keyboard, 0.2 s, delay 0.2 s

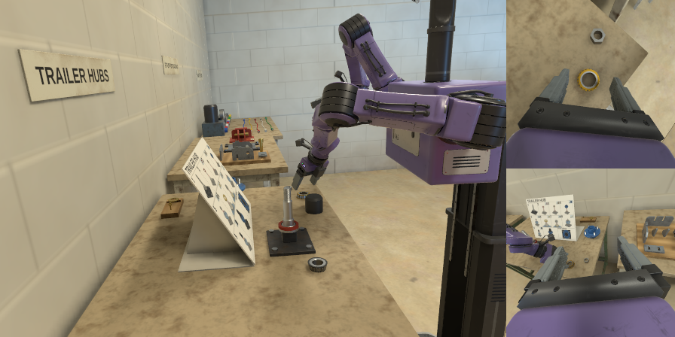R 274 143 1450, -89 30 -35, -37 -1 93, 94. L 166 403 1216, -28 84 47, 85 0 52, 77. Base. Camera 461, -2 26 96, 100 7 0

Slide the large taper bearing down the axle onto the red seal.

L> a3 f18 w4
